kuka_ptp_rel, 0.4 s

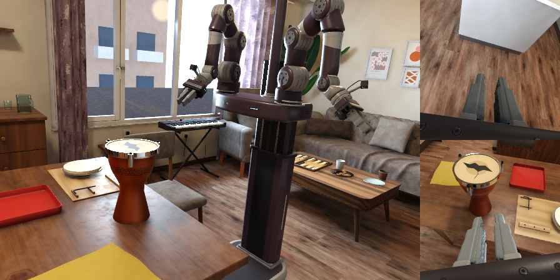R joints -9 -13 50 136 0 -48 167, 393 -134 411, 80 13 -58, 28 -94 18, 17. L joints 76 0 38 137 2 -49 -168, 142 542 409, 17 79 -59, 98 -8 17, 17. Torso joints 872. Base. Camera 1202 888 575, -68 -69 -24, -73 68 8

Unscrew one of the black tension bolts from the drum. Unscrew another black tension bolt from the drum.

R: PTP_REL {A1 -0.04, A2 -0.19, A3 0.02, A4 0.24, A5 0.05, A6 -0.12, A7 -0.01}
L: PTP_REL {A1 0.34, A2 -0.07, A3 0.00, A4 0.07, A5 -0.40, A6 -0.03, A7 0.10}
SET_base({forward 103.2, left 0.0, turn_left 0.08})
